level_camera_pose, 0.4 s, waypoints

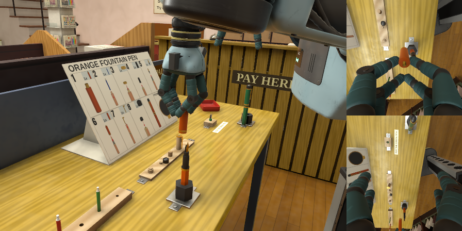R 213 67 902, 0 100 0, 91 0 -42, 112, tips 19 -66 131, 19 66 131, -19 66 131, -19 -66 131. L 24 185 561, -2 100 2, 85 2 -52, 14, tips 19 15 131, 19 -15 130, -19 -6 131, -19 6 130. Base. Camera 397, 1 34 94, 100 -4 0
R553517475500600500591500458112t500500500i500500500m500500500r500500500 L506546390498600502585502448014t500500500i500500500m500500500r500500500 B500500500

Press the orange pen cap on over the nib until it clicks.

L508545379499600501585502448000t500495498i500507497m500507497r500493497
